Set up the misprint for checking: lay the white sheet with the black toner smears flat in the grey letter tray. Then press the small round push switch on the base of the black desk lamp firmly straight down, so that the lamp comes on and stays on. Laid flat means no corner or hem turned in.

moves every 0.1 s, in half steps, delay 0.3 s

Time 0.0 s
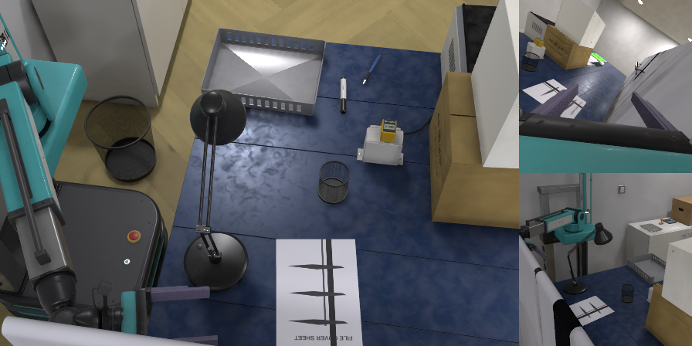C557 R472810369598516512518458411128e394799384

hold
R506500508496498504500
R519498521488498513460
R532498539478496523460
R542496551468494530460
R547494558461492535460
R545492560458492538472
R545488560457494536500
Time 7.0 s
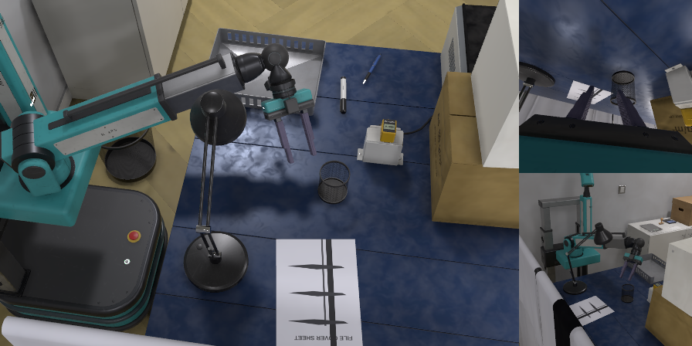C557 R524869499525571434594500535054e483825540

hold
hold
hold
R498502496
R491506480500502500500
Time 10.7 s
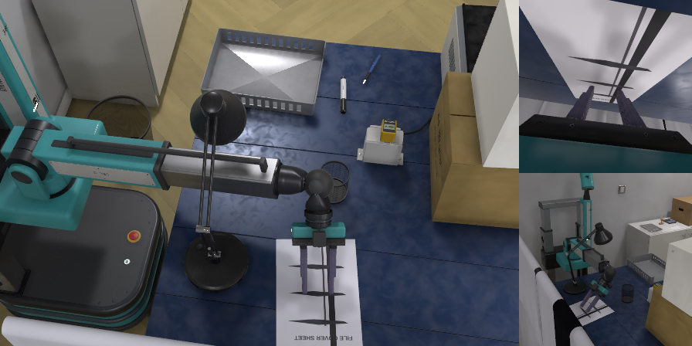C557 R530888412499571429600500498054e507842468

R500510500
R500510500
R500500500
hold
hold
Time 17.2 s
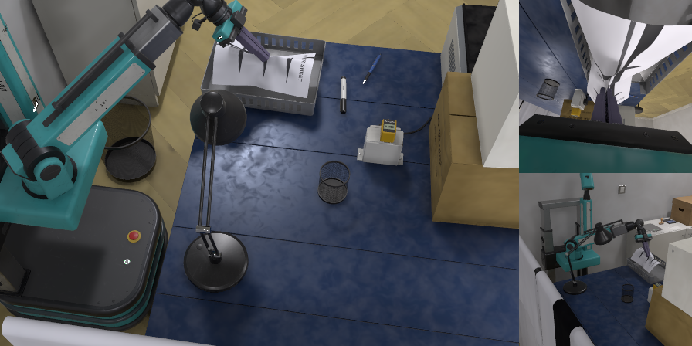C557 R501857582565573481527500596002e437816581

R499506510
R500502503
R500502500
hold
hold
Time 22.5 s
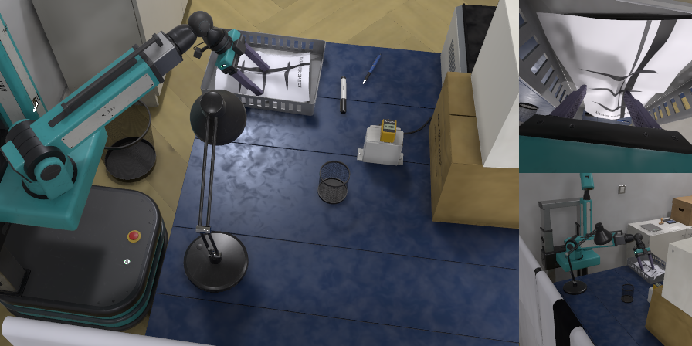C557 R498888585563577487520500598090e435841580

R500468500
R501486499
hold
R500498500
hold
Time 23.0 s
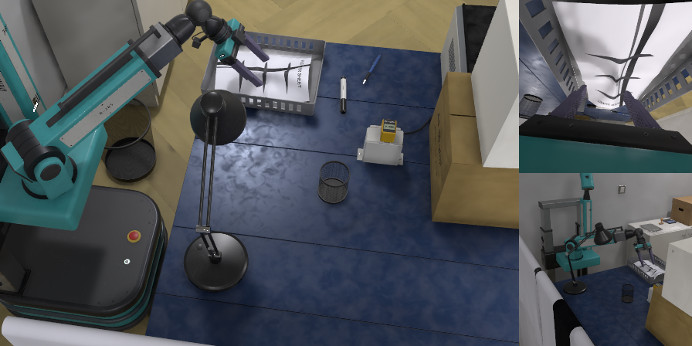C557 R498878585562577487520500598090e435832580

hold
R504500507500500500460
R509500514500500500460
R512500520500500500460
R513500521
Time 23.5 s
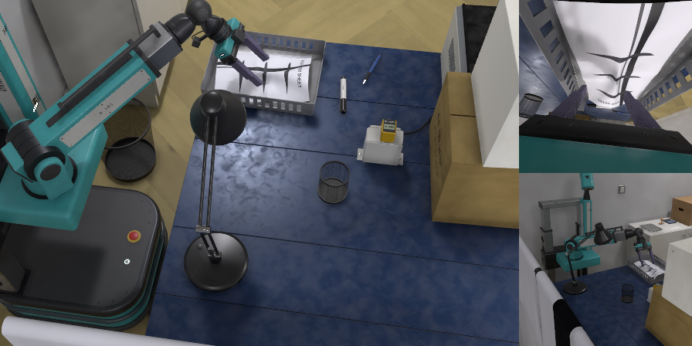C557 R498878585563577487520500598090e435831580

R512502520
R510506515500500500460
R506510508500500500460
R503512506500500500460
R501514501500500500460
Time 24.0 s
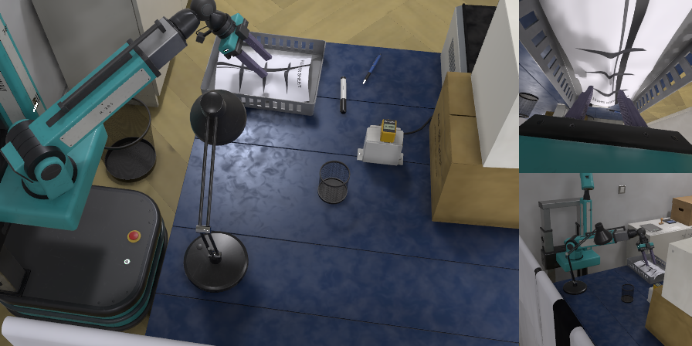C557 R501878590562577487520500598050e438831584

R500518500500500500460
R500524500500500500473
R500528500
R500532500
R500532500
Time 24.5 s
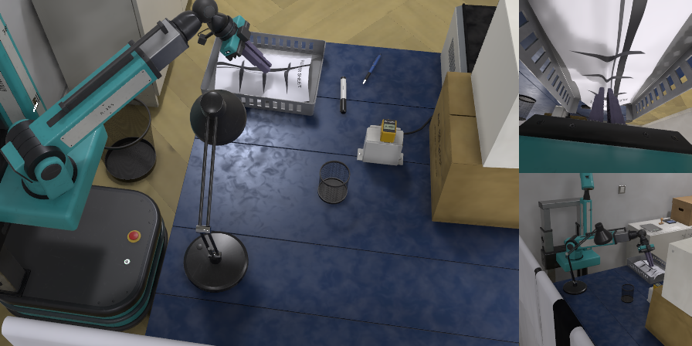C557 R502882591562577487521500598000e439834585

R500526500
R500520500
R500514500
hold
hold
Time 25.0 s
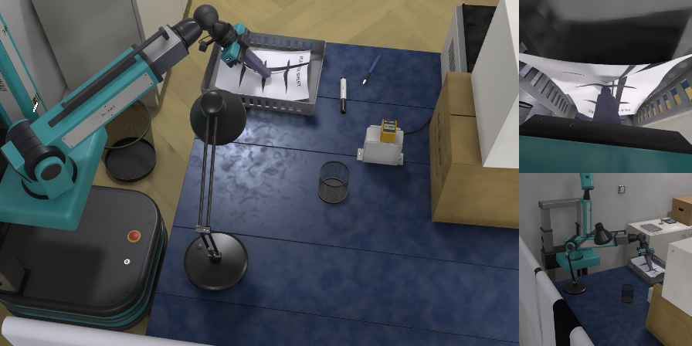C557 R502889591563577487521500598000e439840585

R500502500
R500488500
R500470500
R500450500
R500440500
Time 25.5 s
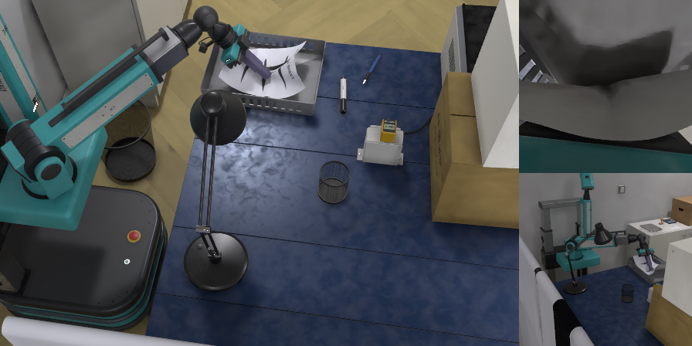C557 R502890591563577487521500598000e439841585

R500446500
R500460500
R501478499
R501488499
R500496500
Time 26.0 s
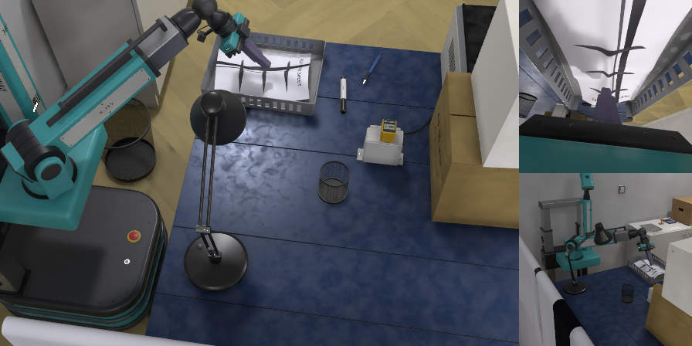C557 R502877591562577487521500598000e439831585

hold
hold
hold
R498478487500504497500
R495456470498510496500
R486452431494524492500
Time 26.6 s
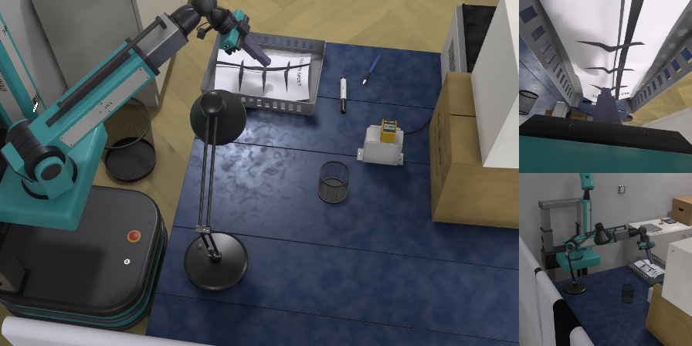C557 R502875591562577487521500598000e439829586

R479464394491536489500
R473480369491544489500
R470492363493546490500
R469500365494544492500
R464504366494544494500
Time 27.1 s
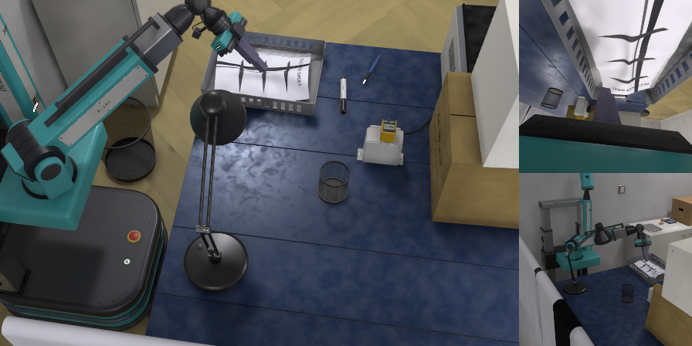C557 R499866575563572472539502592000e436824581

R463508368497544497500
R462510369499542501500
R462512369500542503500
R460514371500542503500
R459516372499542501500
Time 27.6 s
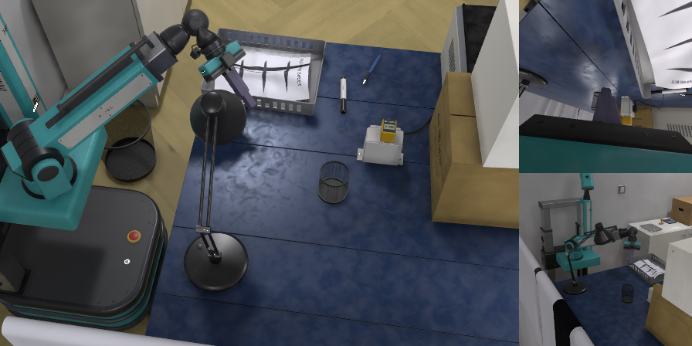C557 R489867540551568447571502571000e433828567

R459514372499542501500
R459514372496542502500
R458514374494542500500
R458512374493542499500
R458510374491544497500
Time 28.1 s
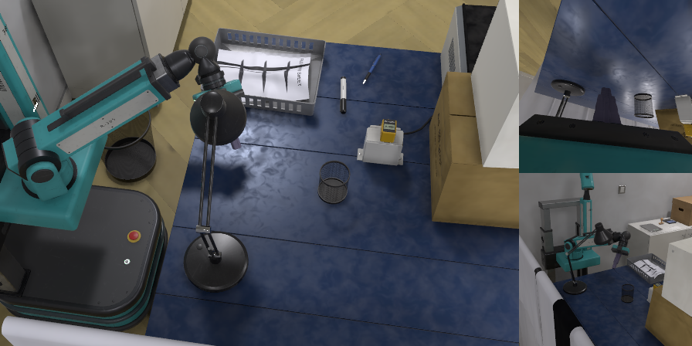C557 R479870507528569433591503540000e437831548

R456512375489544497500
R456514378489542497500
R455516379491540497500
R456516381494540497500
R461520393497536497500
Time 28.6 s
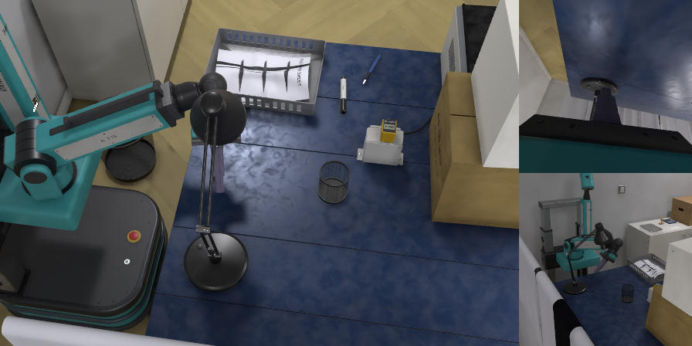C557 R467874474501563423600503503000e442836527

R467520410497530497500
R474516434500522497500
R483512454501516499500
R492508473501510499500
R497504489
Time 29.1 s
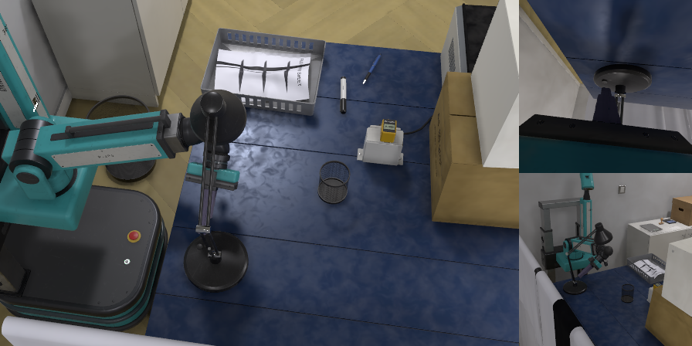C557 R456879447478561424596500472000e447841504

R498502496
hold
hold
hold
R500502500
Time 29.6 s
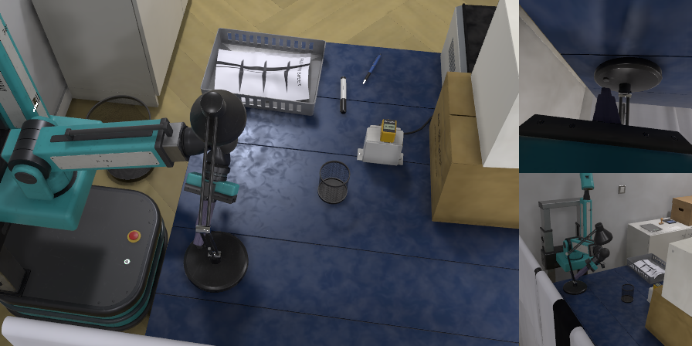C557 R454880442474562426594499466000e449842497

R499506501501502501500
R497510503
R497512503
R499512501
R500512500
R500512500
R500510500
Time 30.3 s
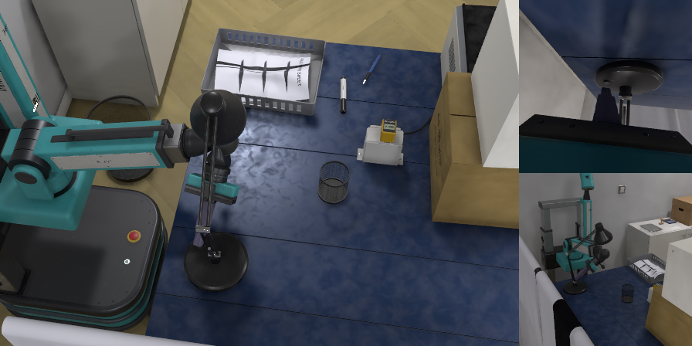C557 R454882443473562426594500465000e449844497

R500510500
R500510500
R500512500
R500500500500500500500
hold
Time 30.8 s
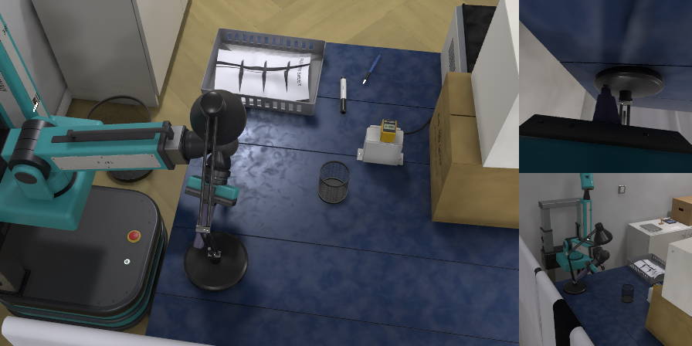C557 R454885443473562426594500465000e449846497

hold
hold
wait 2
R500492500501500501500
R500480500
R501468499
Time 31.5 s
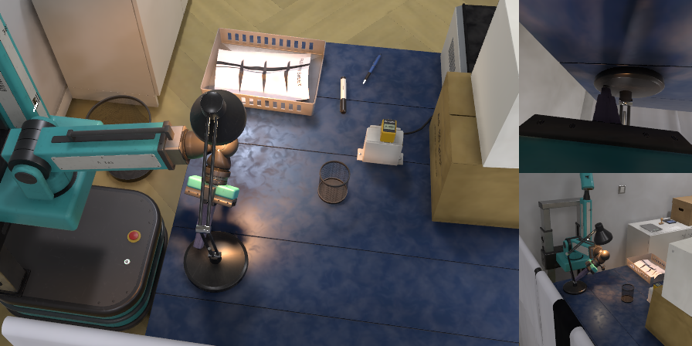C557 R454885443473562426594500465000e449846498

R501462499
R500474500
hold
hold
hold
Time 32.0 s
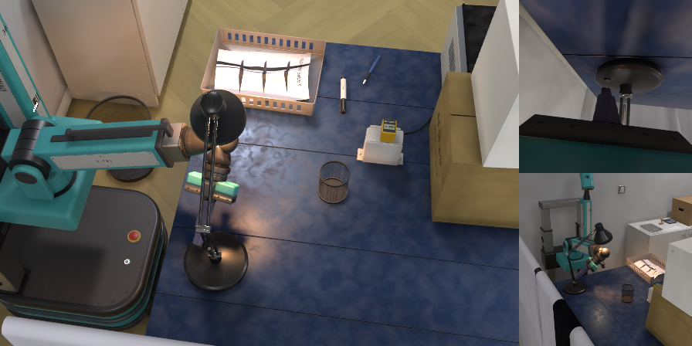C557 R454879443472562427594501465000e449842497

R507496518499494501500
R516490538497486500540
R524486562497478503540
R530484579499474501540
R535486588500470503540
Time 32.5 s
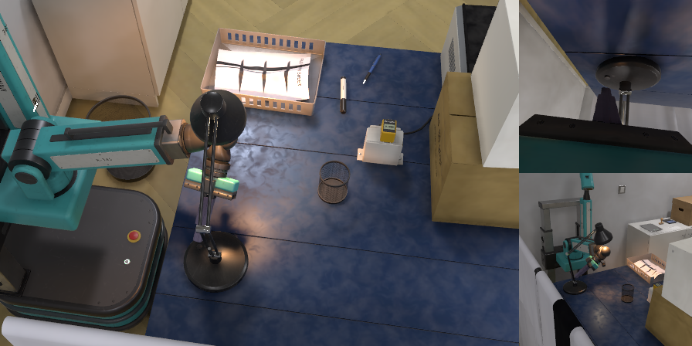C557 R455877445474561425595501468000e449841499

R535488588503470503540
R532492580506472503540
R527494567504476501540
R520498549504484501540
R514500535504490501522
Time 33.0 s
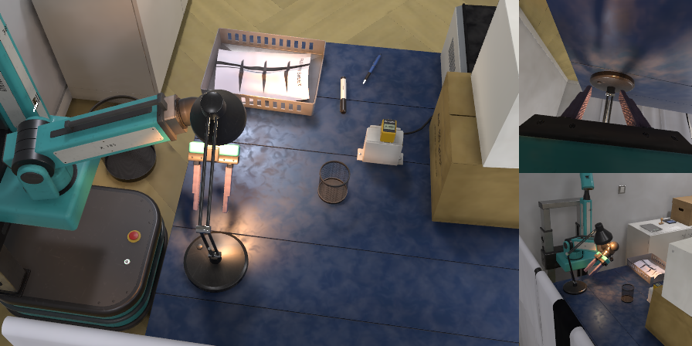C557 R463874466492561421600503492076e445838517

R507500518503494500500
hold
hold
hold
hold
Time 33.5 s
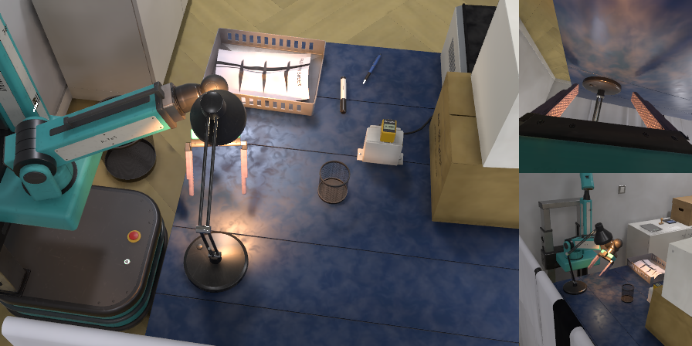C557 R467873476501563422600503504127e443836526

hold
hold
hold
hold
hold
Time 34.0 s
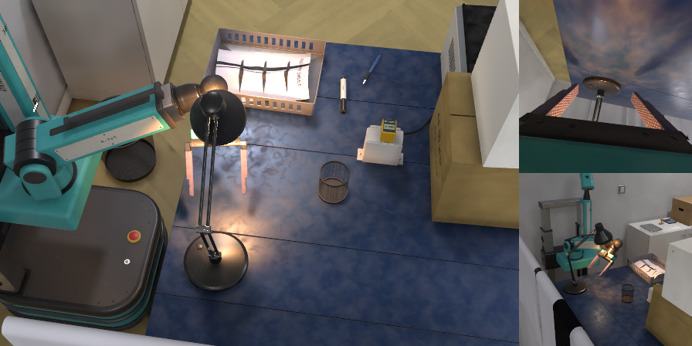C557 R467873476501563423600503504127e443836526

hold
hold
hold
hold
hold
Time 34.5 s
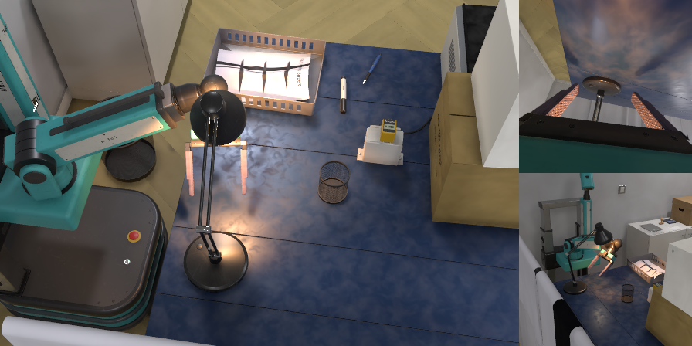C557 R467873476501563423600503504127e443836526

done
